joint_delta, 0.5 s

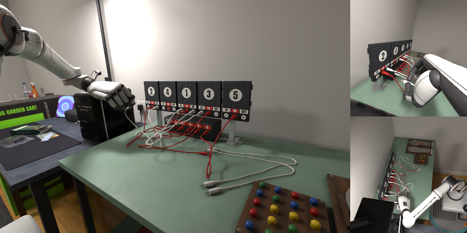R joints -47 33 78 -95 117 109, 635 260 920, 49 -24 -84, 5 -95 30, 0, tips 25 53 155, 27 78 157, 9 64 89, -15 61 79, -32 60 72. Torso joints 328. Base. Camera 131 -386 1097, 77 58 -28, 59 -81 -6

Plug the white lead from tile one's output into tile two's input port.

R550637299492522447501t501508496i501492496m500500500r500500500l501500500 B500500500
